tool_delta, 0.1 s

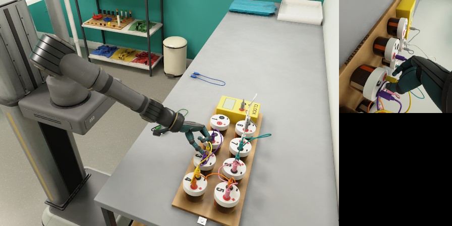R 112 634 595, 49 60 -63, 79 -1 61, 12, tips 13 22 105, 13 57 105, 6 36 61. Base. Camera 730, -1 63 78, 100 1 0

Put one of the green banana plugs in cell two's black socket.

R500500489500500500500t500500500i500500500m500500500 B500500500
